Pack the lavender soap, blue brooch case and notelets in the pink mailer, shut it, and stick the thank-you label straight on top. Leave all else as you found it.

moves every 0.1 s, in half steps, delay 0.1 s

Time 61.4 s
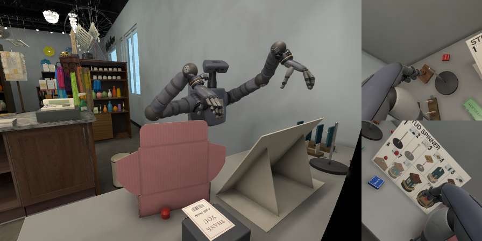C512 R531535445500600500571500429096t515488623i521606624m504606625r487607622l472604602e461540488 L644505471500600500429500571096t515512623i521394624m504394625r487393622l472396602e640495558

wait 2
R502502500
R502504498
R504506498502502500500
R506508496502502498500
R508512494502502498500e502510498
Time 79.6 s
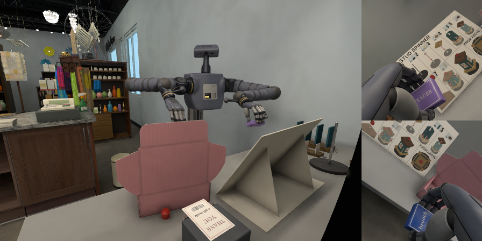C512 R491551462500600500550500414047t515514624i521576625m504576626r488576622l473572610e420502538 L592551471510587451484550585046t516486625i520425625m504425625r487425621l472410609e658518549

R498498502 B482501419
B482502419
L500498502 B482502419
B482502421
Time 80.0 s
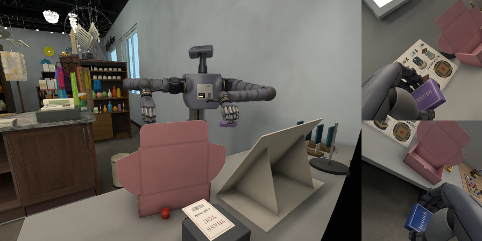C512 R455551487500600500527500404047t515514624i521576625m504576626r488576622l473572610e405502579 L555551471497587450505550587046t516486625i520425625m504425625r487425621l472410609e638518530

Rt502512499m500496499r500498499 B482501424
B483501427
B484501429
L502498500500500502500 B485501433
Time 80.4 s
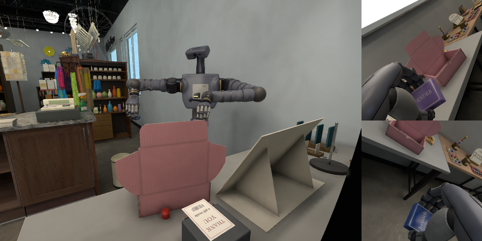C512 R428551519500600500504500400047t516514624i521576625m504576625r488576621l473572610e401502620 L521551480486587452526550583046t516486625i520425625m504425625r487425621l472410609e616518518

B486501439
R502500498t499513498r500499500 B488501445
B489501451
L502500498 B491501458
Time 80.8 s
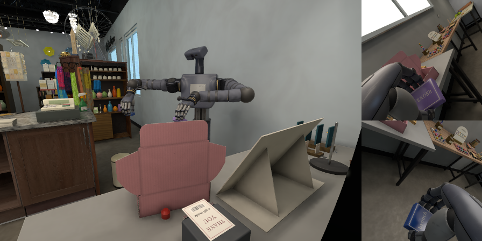C512 R411551549500600500484500401047t516514624i521576625m504576625r488576621l473572610e405502653 L495551492476587456541550576046t516486625i520425625m504425625r487425621l472410609e596518511

B492501466
R502498498 L504500498 B494501473
B496501481
B498501489
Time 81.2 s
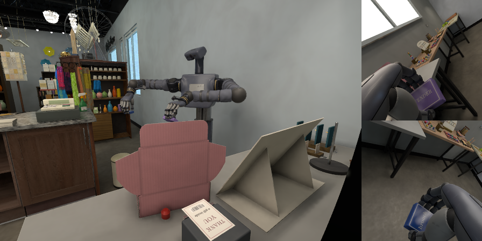C512 R405551568500600500473500404047t516514624i521576625m504576625r488576621l473572610e410502671 L482551502471587459549550571046t516486625i520425625m504425625r487425621l472410609e584518509

R502500496 L502500498 B500501494
B506500491
Lt499488498 B516500479
L496500498 B526500465
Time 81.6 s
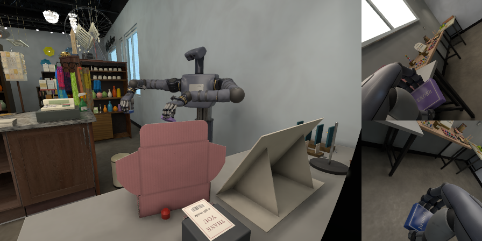C512 R404550571500600500471500404047t516514624i521576625m504576625r488576621l473572610e411502674 L479551503470586460551550570046t516486625i520425625m504425625r487425621l472410609e581518508

R494504496 B535499452
R494504498 B543498440
L494502500 B550497433
L496500502 B554496428
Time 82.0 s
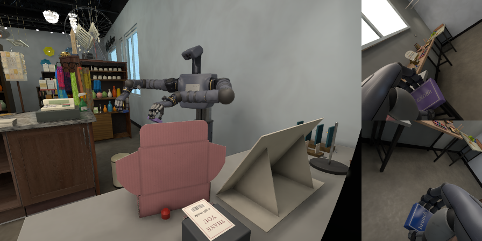C512 R390550576500600500459500409047t516514624i521576625m504576625r488576621l473572610e410502678 L456551499465587464559550563046t515486624i520425625m504425625r487425621l472410609e558518491

R498500502 B556496424
B558496424
B558495425
B555496427
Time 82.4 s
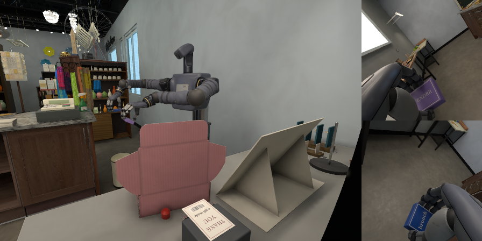C512 R369550591500600500439500420047t516514624i521576625m504576625r488576621l473572610e411502686 L416551501458587473572550548046t515486624i520425625m504425625r487425621l472410609e513518471

B551496435
B545497443
R504498502 B538497452
R504498500 B529498463
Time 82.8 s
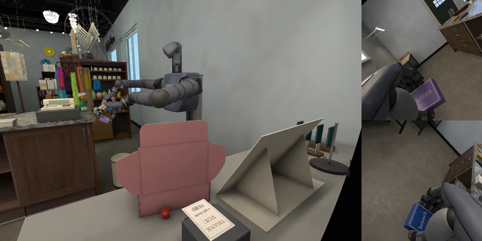C512 R352551608501600500424501435047t516514624i521576625m504576625r488576621l473572610e414502692 L379551511454587482581550532046t515486624i520425625m504425625r487425621l472410609e469518461

L506496500 B520498476
R506496498 B510499489
R506496496t499512498 L508496498 B503499501
B502499509
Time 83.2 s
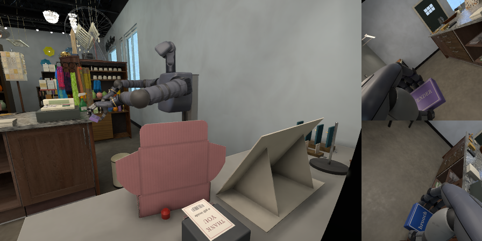C512 R346551616501600500419501441047t516514624i521576625m504576625r488576621l473572610e415502694 L365551517452587486583550525046t515486624i520425625m504425625r487425621l472410609e451518459

B504499516
B507499524
L496502496500498500500 B509499533
R498500496500498500500 B512499542
